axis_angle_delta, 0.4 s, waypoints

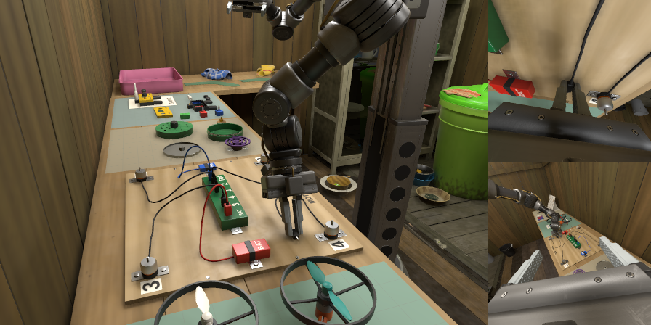R 424 -164 441, 25 94 -25, 97 -24 7, 110. L 422 546 15, -5 45 -89, -99 -10 0, 12. Base. Camera 611 1132 449, -13 -90 -41, -99 14 0

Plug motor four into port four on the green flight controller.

right position: 0.0 0.0 0.0
left position: 1.5 -2.8 7.1; rotation: -0.48 -0.64 0.60 26.6; gripper: 0.0
base: 0.0 0.0 0.0
